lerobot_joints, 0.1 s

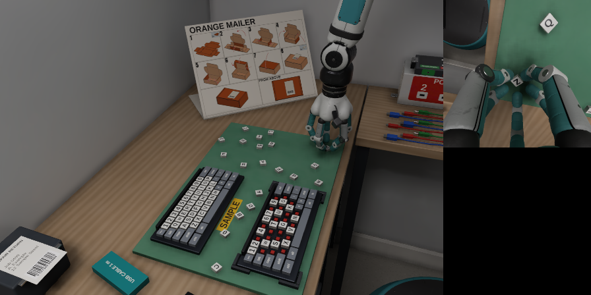R joints 0 53 117 0 11 31, 478 -2 34, -1 0 -100, 85 -53 0, 29, tips 0 -22 147, 21 -7 146, 13 18 146, -13 18 146, -21 -7 146. Torso joints 865. Camera 269 909 625, 43 -71 -55, -87 -49 -4
{"j1.pos": 0.4, "j2.pos": 52.5, "j3.pos": 116.7, "j4.pos": 0.5, "j5.pos": 10.9, "j6.pos": 30.8, "grip.pos": 18, "thumb_x.pos": 0.0, "thumb_y.pos": -22.3, "thumb_z.pos": 146.6, "index_x.pos": 21.2, "index_y.pos": -6.9, "index_z.pos": 146.4, "middle_x.pos": 13.0, "middle_y.pos": 18.3, "middle_z.pos": 146.4, "ring_x.pos": -13.0, "ring_y.pos": 18.3, "ring_z.pos": 146.4, "little_x.pos": -21.0, "little_y.pos": -6.9, "little_z.pos": 146.4, "t1.pos": 865.1}

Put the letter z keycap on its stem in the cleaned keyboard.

{"j1.pos": 0.4, "j2.pos": 52.7, "j3.pos": 116.6, "j4.pos": 0.4, "j5.pos": 10.8, "j6.pos": 30.9, "grip.pos": 18, "thumb_x.pos": 0.0, "thumb_y.pos": -22.7, "thumb_z.pos": 146.5, "index_x.pos": 21.9, "index_y.pos": -6.7, "index_z.pos": 146.4, "middle_x.pos": 12.8, "middle_y.pos": 18.1, "middle_z.pos": 146.3, "ring_x.pos": -12.8, "ring_y.pos": 18.1, "ring_z.pos": 146.3, "little_x.pos": -20.9, "little_y.pos": -7.0, "little_z.pos": 146.4, "t1.pos": 865.0}
